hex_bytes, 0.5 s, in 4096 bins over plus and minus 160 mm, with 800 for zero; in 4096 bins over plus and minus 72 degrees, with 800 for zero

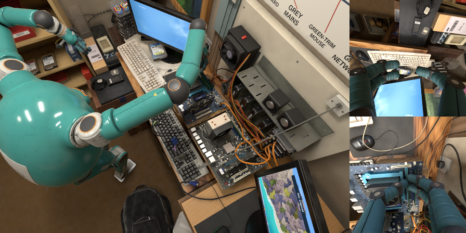R 135 769 615, 13 99 -12, 89 -6 46, 0, tips 0 -7 144, 12 7 146, -12 7 145. L -459 765 754, 37 90 23, -54 0 84, 30, tips 0 24 130, 12 -23 131, -12 -23 131. Base. Camera 1776, 2 91 42, 100 -2 0

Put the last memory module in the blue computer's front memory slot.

8147E78917E282B80CFFF800800800800800800800800800800800800800800800C32800800800800800800800800800800800800
